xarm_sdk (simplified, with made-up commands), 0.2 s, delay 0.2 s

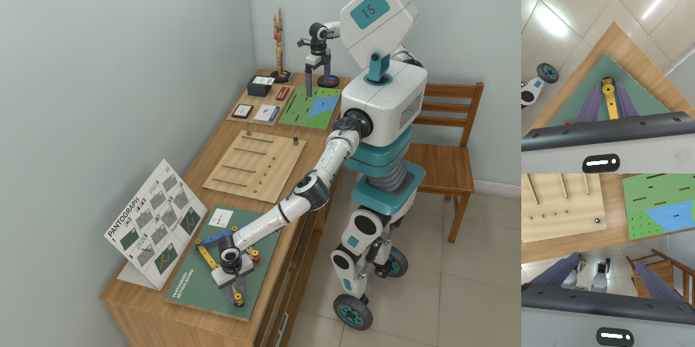R 417 -143 332, 0 0 -100, 0 -100 0, 128. L 135 771 64, 0 0 -100, 33 94 0, 33. Base. Camera -529 1308 1344, 51 -55 -66, -77 -63 -8
right.set_servo_cartesian([417.2, -143.0, 331.5, -180.0, 0.0, 0.0])
right.set_gripper_position(850)
left.set_servo_cartesian([135.3, 770.6, 64.0, 180.0, 0.1, 160.6])
left.set_gripper_position(217)
base.move(0.0, 0.0, 0.0)

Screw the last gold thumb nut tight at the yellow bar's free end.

right.set_servo_cartesian([417.2, -142.9, 331.4, -180.0, 0.0, 0.0])
left.set_servo_cartesian([134.7, 770.5, 63.8, 179.9, 0.0, 209.6])
left.set_gripper_position(125)
